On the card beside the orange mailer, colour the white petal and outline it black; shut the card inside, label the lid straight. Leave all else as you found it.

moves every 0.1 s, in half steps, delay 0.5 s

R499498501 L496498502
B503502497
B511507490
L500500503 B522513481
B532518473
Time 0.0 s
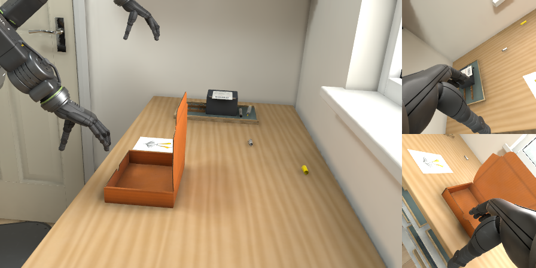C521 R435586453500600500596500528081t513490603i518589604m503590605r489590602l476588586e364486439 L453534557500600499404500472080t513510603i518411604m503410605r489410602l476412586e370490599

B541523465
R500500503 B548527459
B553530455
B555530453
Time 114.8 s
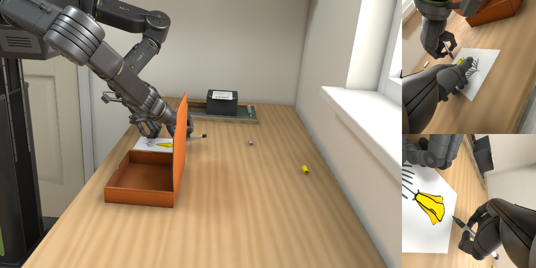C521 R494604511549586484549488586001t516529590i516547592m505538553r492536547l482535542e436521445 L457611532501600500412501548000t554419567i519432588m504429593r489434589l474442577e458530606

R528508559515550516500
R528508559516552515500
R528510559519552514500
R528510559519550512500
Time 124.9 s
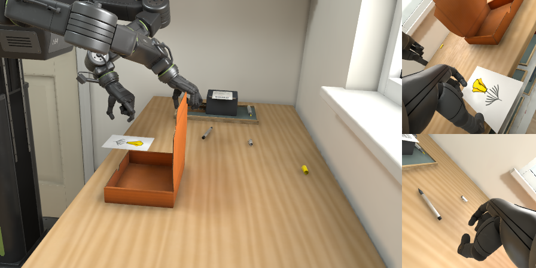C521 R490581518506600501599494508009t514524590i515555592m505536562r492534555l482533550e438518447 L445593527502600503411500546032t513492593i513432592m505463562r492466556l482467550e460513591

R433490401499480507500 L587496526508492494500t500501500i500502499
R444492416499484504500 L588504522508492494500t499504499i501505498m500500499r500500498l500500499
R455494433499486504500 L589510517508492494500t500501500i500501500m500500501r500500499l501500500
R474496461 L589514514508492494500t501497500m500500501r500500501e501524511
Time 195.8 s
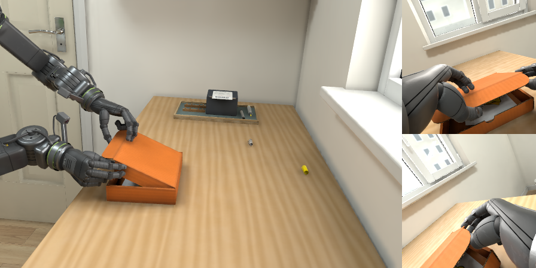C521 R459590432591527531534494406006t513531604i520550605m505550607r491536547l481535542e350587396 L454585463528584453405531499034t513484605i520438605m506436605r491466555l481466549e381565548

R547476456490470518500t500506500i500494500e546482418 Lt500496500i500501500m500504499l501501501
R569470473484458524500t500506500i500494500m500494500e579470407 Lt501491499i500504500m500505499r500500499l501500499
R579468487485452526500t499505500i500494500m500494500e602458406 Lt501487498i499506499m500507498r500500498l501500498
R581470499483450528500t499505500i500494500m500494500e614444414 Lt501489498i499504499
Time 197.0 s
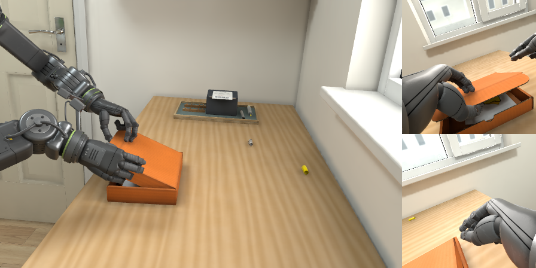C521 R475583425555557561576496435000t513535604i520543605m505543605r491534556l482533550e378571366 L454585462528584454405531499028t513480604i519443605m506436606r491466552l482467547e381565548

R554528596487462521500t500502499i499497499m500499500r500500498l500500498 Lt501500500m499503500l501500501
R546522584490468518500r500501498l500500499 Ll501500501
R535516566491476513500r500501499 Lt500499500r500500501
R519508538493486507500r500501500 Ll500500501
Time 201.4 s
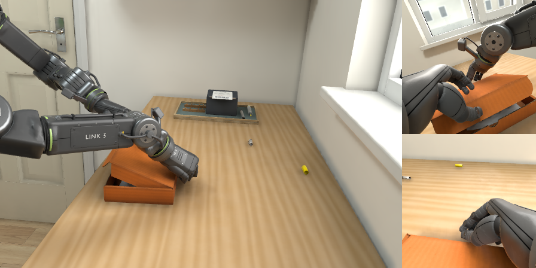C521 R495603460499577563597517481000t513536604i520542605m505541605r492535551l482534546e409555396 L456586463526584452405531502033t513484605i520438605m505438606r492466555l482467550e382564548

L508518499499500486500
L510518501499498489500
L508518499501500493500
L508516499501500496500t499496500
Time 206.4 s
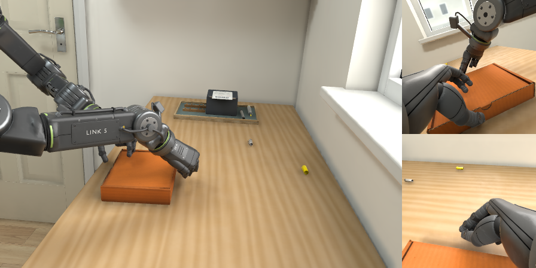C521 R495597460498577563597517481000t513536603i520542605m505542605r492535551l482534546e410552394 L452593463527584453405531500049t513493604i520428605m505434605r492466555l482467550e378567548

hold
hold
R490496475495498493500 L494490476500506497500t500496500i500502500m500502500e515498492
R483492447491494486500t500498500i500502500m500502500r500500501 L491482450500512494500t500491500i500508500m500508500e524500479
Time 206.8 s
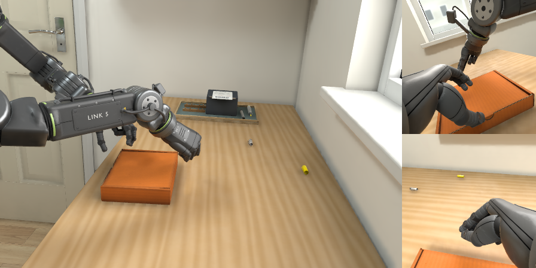C521 R495589460499577563597517481000t513536603i520542605m505542605r492535551l482534546e411551392 L452589463527584453405531500052t513493604i520428605m505429605r492466555l482467550e379566548

R475490416486492480500t499490501i500509501m500510501r500500502l501499502 L485470420499520492500t500487500i500512500m500512500e535502464
R470488398483492474500t499484500i500514500m500516500r500501503l501499503 L483464402499526489500t500488500i500512500m500512500e540504452
R466486387481490470500t500486500i501516500m500514500r500500503l500499503 L481460395498528487500t500491500m500506500e543502445
R465486386481490470500t500491500i500510499 L481462398498528487500t500498500i500505500m500506500
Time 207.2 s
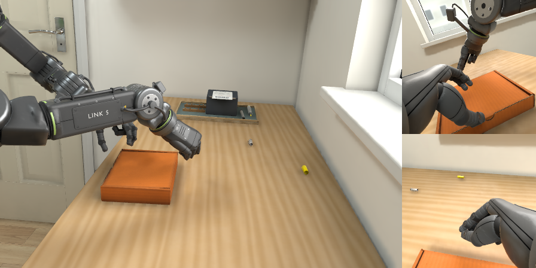C521 R495588460499577563597517481000t513536603i520542605m505542605r492535551l482534546e411551391 L452588462527584453405531501052t513493604i520428605m505429605r492466555l482467550e379566548

R465488386481488470500l500500501 L483466413498524490500t500498500i500503500
R465488386483488468500t501499501i499501500r500499501e437482402 L487472433498518493500m500502499
R465488386484488467500e435476405 L492482461498510496500t501489497i499506498m500505497r500500499l500500499
R463488385485488468500 Lt500499500i500501500m500501500r500500501l500501500
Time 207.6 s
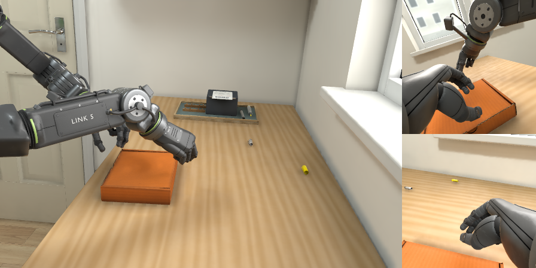C521 R492587444507583556599502484015t512525604i520551606m505553606r492535553l482533549e404553374 L450583448525582449408536513026t513480604i520441605m505441606r492466555l482467550e386566540

R463488385485488468500t500501500 Lt500493498i499504499m500504499r500500499l500500499
R465488386487488467500 L499498501t499504501i500498501m500498501r500500501l500500501
R466488384488486465500 Lm500498501
R466490384488486465500
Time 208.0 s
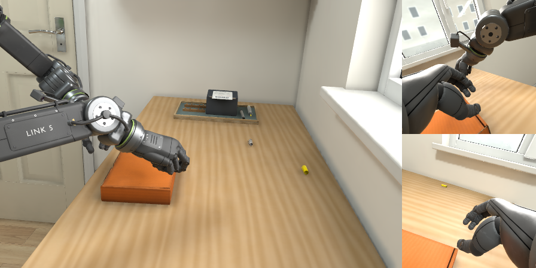C521 R486584423521586547598480492027t512519604i520559605m505558605r492534555l482533550e393550355 L447578432523580445412542525019t513477604i520445605m505445605r492466555l482467550e391566532

R465490383489486464500 Lt500502501
R465490383492484464500
R466490384493482462500
R466490384495482461500
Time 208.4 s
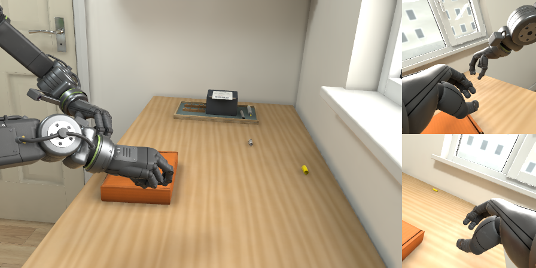C521 R480582401536584541592460502026t513520605i520559605m505558605r492534555l482533550e379545341 L447577431522580444413542525013t513473603i519447605m505447604r492466555l482467550e392566532

R466492382498482460500
R466492382498480460500
R467492383498480460500
R471492388499480462500
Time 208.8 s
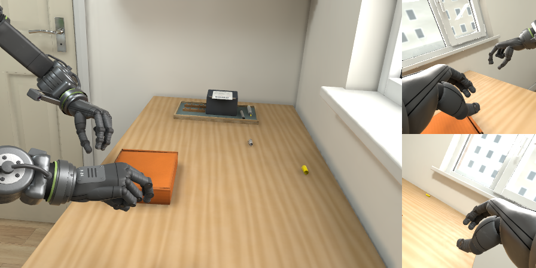C521 R475580380550577540580441513026t513520605i520559605m505558605r492534555l482533550e367539333 L447577431522580444413542525018t512476604i520446605m505446605r492466556l482467550e392566532

R474494405499484467500
R479496428498488475500
R486496458
hold
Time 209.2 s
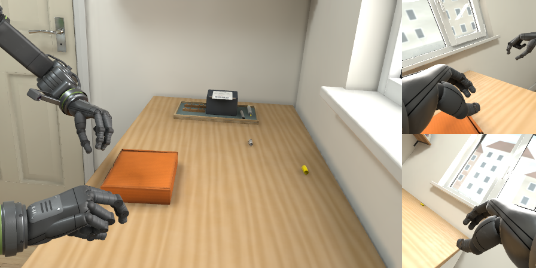C521 R470578358563564545560424524026t513520605i520559605m505558605r492534555l482533550e363537332 L447577431522580444413542525018t512476605i520446605m505446605r492466556l482467550e392566532

R497498497500500497500
hold
hold
hold
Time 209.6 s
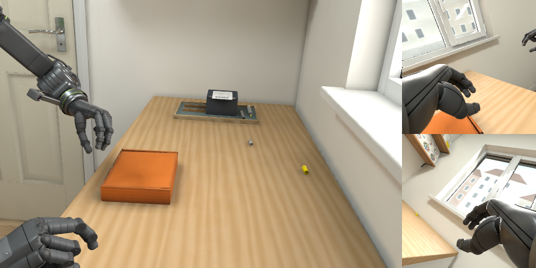C521 R465576342569551551542414530026t513520605i520559605m505558605r492534555l482533550e366541334 L447577431522580444413542525018t512476605i520446605m505446605r492466556l482467550e392566532

hold
R499498504 L497498503
hold
R498496506 L499498504
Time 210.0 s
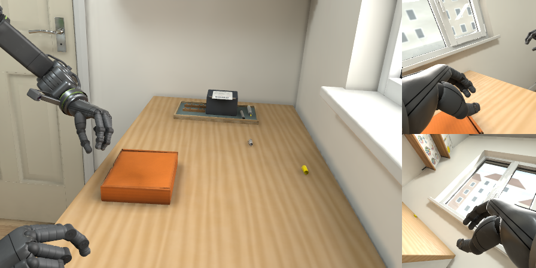C521 R465576341570550551540413530026t513520605i520559605m505558605r492534555l482533550e367541334 L447577431522580444413542525018t512476605i520446605m505446605r492466556l482467550e392566532

hold
hold
R499498501
hold
B501501502
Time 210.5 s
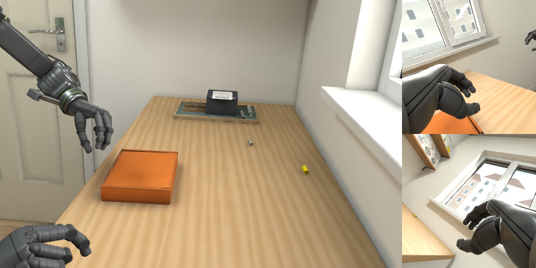C521 R465576341570550551540414530026t513520605i520559605m505558605r492534555l482533550e367541334 L447577431522580444413542525018t512476605i520446605m505446605r492466556l482467550e392566532

B504505509
B509511520
B513518531
B517524540
B520528549
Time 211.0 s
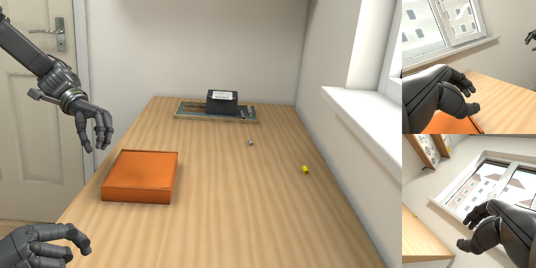C521 R466576341570550551540413530026t513520605i520559605m505558605r492534555l482533550e367541335 L447577432523580445413542525018t512476605i520446605m505446605r492466556l482467550e392566532

L496498502 B523533557
B526537564
B528540570
B530543575
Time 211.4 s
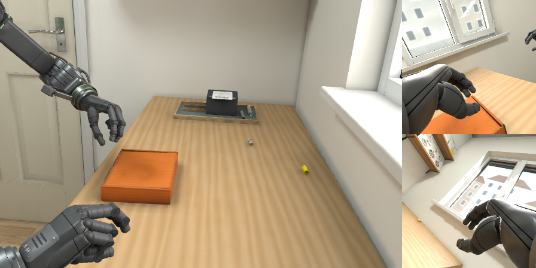C521 R480577361565550557537413533026t513520605i520559605m505558605r492534555l482533550e382541346 L454577450527580447411542517018t512476605i520446605m505446605r492466556l482467550e389566545

B531545577
B531546578
R494496500500500500500 B531546579
B531545577
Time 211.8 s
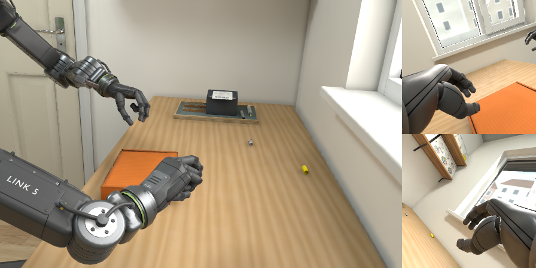C521 R505577409553550569530413540026t513520605i520559605m505558605r492534555l482533550e412541375 L463577490537580453409542500018t512476605i520446605m505446605r492466556l482467550e381566572

B530543574
B528541570
B526537564
B523533557
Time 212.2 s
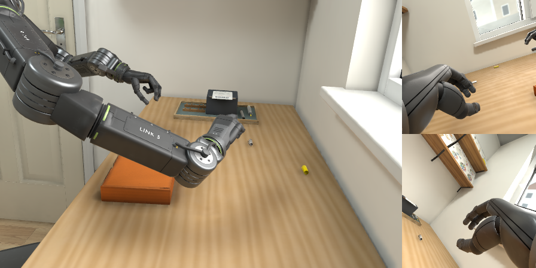C521 R523576473535550579520414546026t513520605i520559605m505558605r492534555l482533550e441541418 L463577543547580463412542479018t512476605i520446605m505446605r492466556l482467550e364566602

B520528550
B517523541
B513518530
B508512520
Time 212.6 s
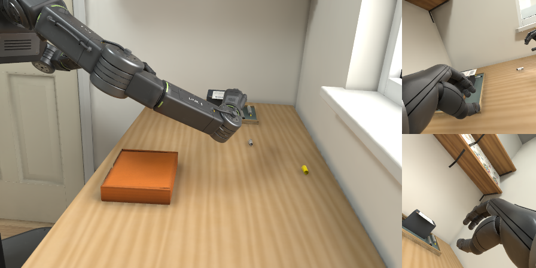C521 R526576534517550585510414549026t513520605i520559605m505558605r492534555l482533550e457541462 L452577588554580474418542460018t512476605i520446605m505446605r492466556l482467550e343566625

B504505510
hold
hold
hold
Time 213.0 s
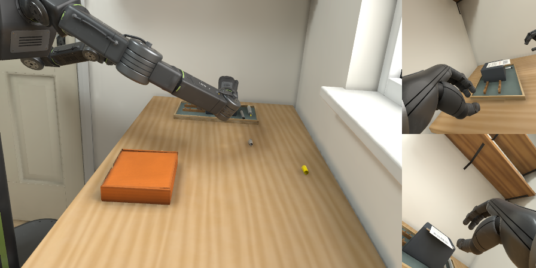C521 R521576569506550586503414550026t513520605i520559605m505558605r492534555l482533550e462541489 L441577614557580481424542450018t512476605i520446605m505446605r492466556l482467550e328566636

hold
hold
hold
hold
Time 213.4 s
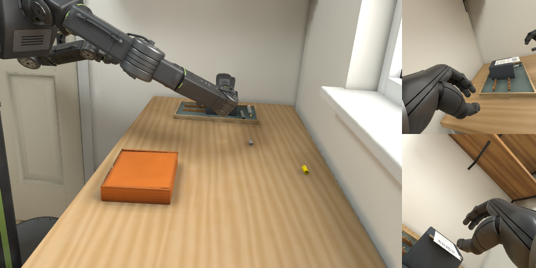C521 R520576573504550586503413550026t513520605i520559605m505558605r492534555l482533550e463541493 L439577617557580482425542449018t512476605i520446605m505446605r492466556l482467550e326566638

R502520510
R506544524500502500500
R509560535500504500500
R510558541
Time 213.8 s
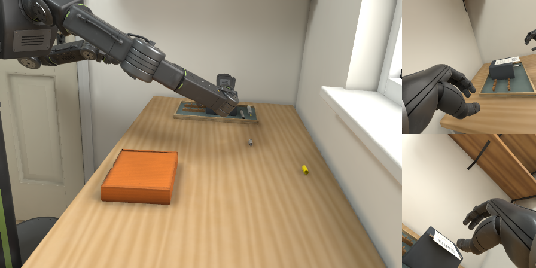C521 R520576574504550586503414550026t513520605i520559605m505558605r492534555l482533550e463541493 L439577617557580482425542449018t512476605i520446605m505446605r492466556l482467550e326566638

R507540546
R504520549t500503500i500497500m500497500
R501506547i500499500m500499500
R500500540t500508498i500496499m500496499r500500499l500500499
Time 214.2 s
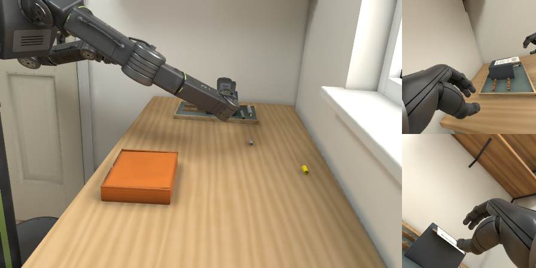C521 R522583577505550586503413550026t513520605i520559605m505558605r492534555l482533550e463546500 L439577617557580482425542449018t512476605i520446605m505446605r492466556l482467550e326566638

R499498523t500501500i500498500m500499500r500500501l501500500
Rt500505499i500497500m500497499r500500499
Rt500499500i500499500m500499500r500500501l500500501
R497496500t500501500r500500499
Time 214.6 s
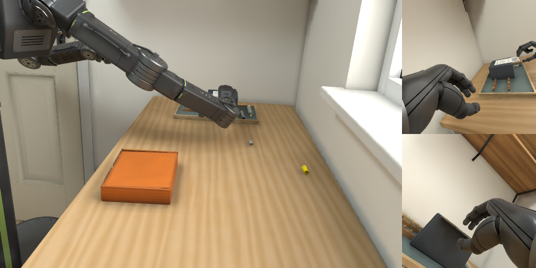C521 R523589585505550586504413550023t513522605i520557605m505557605r492534555l482533550e463551513 L439577617557580482425542449018t512476605i520446605m505446605r492466556l482467550e326566638

Rt500505499i500497499m500497499r500500499l500500499
Rt500502500i500496500m500496500r500500501l501500500
Rt500502501r500500501
Rt500501501i500497501m500497501
Rt500502501i500496501m500496501
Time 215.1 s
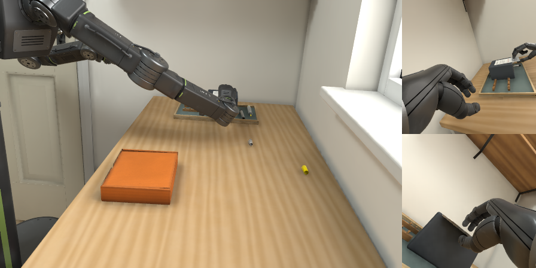C521 R523589588506550586504413550016t513526604i520554605m505554605r492534555l482533550e463551516 L439577617557580482425542449018t512476605i520446605m505446605r492466556l482467550e326566638

Rt500504500i500495500m500496500
Rt500505500i500494500m500495500
Rt500505500i500495500m500494500
Rt500505500i500499500m501500500
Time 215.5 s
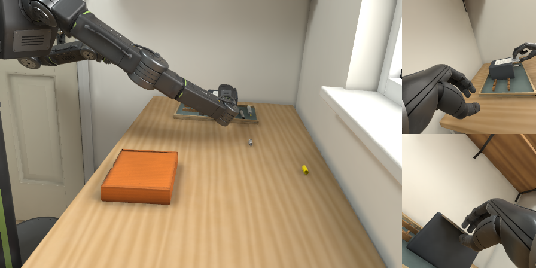C521 R524589588506550586504413550009t513529604i520550605m505550605r492534556l483533550e463551516 L439577617557580482425542449018t512476605i520446605m505446605r492466556l482467550e326566638

Rt500505498i499495498m500497498
R496500502t501511496i498493497m500494496r500500498l500500498
Rt502516493i498491496m499491495
Ri498492496r500500497l500500498
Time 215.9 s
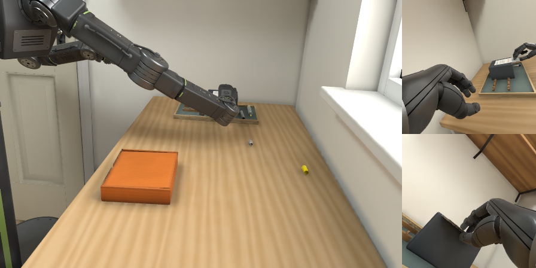C521 R524589588506550586504413550003t513531605i520546607m505547606r492534556l483533550e463551516 L439577617557580482425542449018t512476605i520446605m505446605r492466556l482467550e326566638

Ri498492496l500500498
Rt502513495i498492496r500500498
Ri498492496r500500498l501500498
Ri498492496r500500498
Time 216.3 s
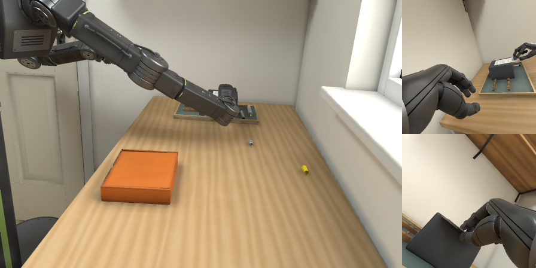C521 R523588588506550587504413550000t513533604i520545606m505546605r492534554l482533549e463551516 L439577617557580482425542449018t512476605i520446605m505446605r492466556l482467550e326566638

Ri498492496r500500498l500500498
hold
R496500499i498492496r500500498l500500498
R496490496
R495478493
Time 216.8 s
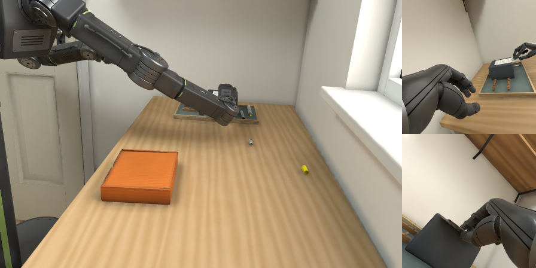C521 R523588588506549587504413549000t513534604i520544606m505546605r492534551l483533546e463551516 L439577617557580482425542449018t512476605i520446605m505446605r492466556l482467550e326566638

R496466489i498492496m500494497r500501499l500501499
R495456482
R494446476i499496498m500497499
R494442473
R495440472t503514494i499497498m499496498r499501499l500501500
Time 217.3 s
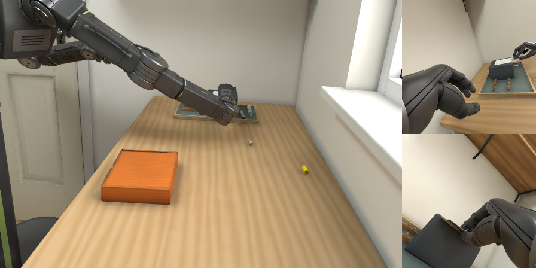C521 R523587589506550587504413550000t512534604i520544606m505544604r492533549l482533544e463550513 L439577617557580482425542449018t512476605i520446605m505446605r492466556l482467550e326566638

R494438471
R494440471
R494448473
R495464482
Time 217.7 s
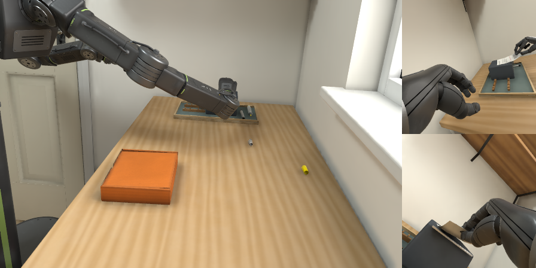C521 R523580585506550586504414550000t512534604i519541605m505544604r492534548l482534543e464546503 L439577617557580482425542449018t512476605i520446605m505446605r492466556l482467550e326566638

hold
hold
hold
hold
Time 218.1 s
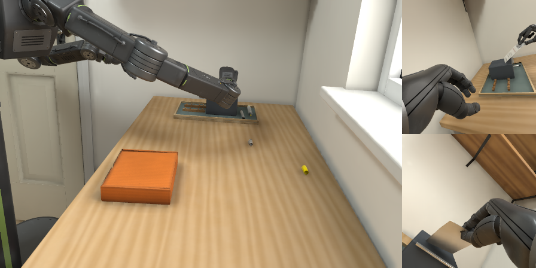C521 R523569580506550586504414550000t512534604i519541605m504544604r491535547l482535543e464538494 L439577617557580482425542449018t512476605i520446605m505446605r492466556l482467550e326566638

B497495493
B492487481
B487479468
B481471456
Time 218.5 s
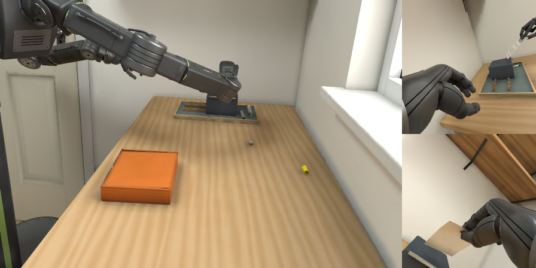C521 R523566579506550586504414550000t512534604i519541605m504544604r491535547l482535543e464537492 L439577617557580482425542449018t512476605i520446605m505446605r492466556l482467550e326566638

B476463446
B472458438
B469454431
B468452427
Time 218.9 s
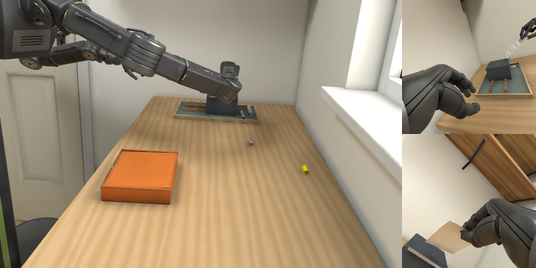C521 R525566569509551586505414550000t512534604i519541605m504544604r491535547l482535543e463537480 L443577610557580479423542452018t512476605i520446605m505446605r492466556l482467550e333566633

B467452426
B467453427
B469454430
B472458437
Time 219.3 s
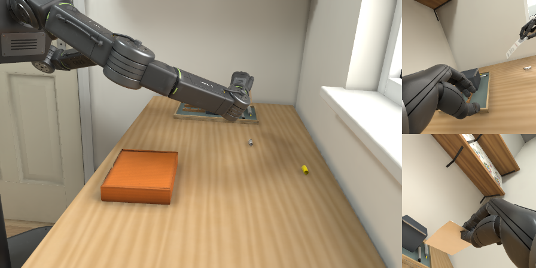C521 R534566517524550583514414548000t512534604i519541605m504544604r491535547l482535543e456537439 L460577572552580470416542466018t512476605i520446605m505446605r492466556l482467550e357566613

B476464446
B481471456
B486479467
B492487481
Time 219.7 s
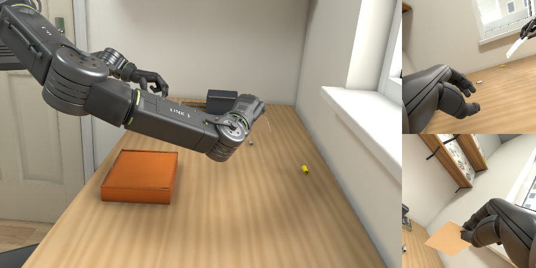C521 R530566451542550576524413544000t512534604i519541605m504544604r491535547l482535543e438537392 L471577521544580460410542485018t512476605i520446605m505446605r492466556l482467550e379566584

hold
hold
hold
hold
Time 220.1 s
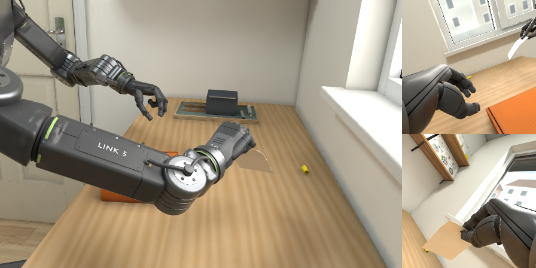C521 R519566406553550569531413539000t512534604i519541605m504544604r491535547l482535543e422537366 L471577485537580453409542499018t512476605i520446605m505446605r492466556l482467550e390566564

hold
R478500518500492500500 L499522504
R459502544497484500500 L502548515
R438506568496476502500 L503564521
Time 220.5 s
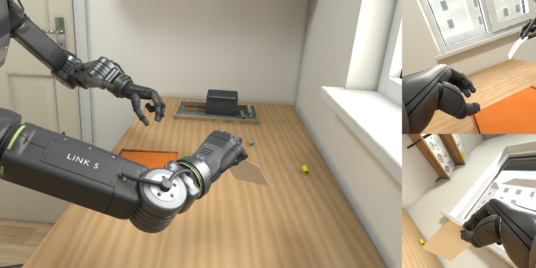C521 R518566401554550567532414539000t512534604i519541605m504544604r491535547l482535543e420537364 L472577481536580452409542501018t512476605i520446605m505446605r492466556l482467550e391566562

R423508578496470502500 L503558518
R414510585496466502500 L501538511501498499500
R412510588496464502500t502514494i500497498m500497499r500501499
R412510590496464502500 L499504501
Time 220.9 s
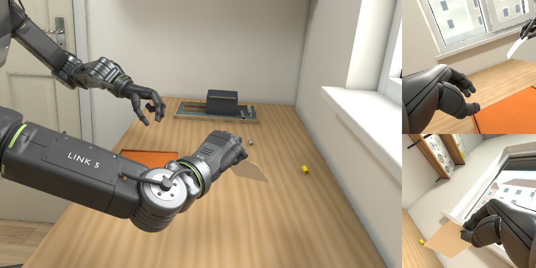C521 R516567403553550569531414540000t512534604i519541605m504544604r491535547l482535543e419537363 L472579481536580452409542501018t512476605i520446605m505446605r492466556l482467550e389567562

R411510592495462503500 L497500500500500500500
R411510592493462502500
R412508590494462500500
R413508589496464502500
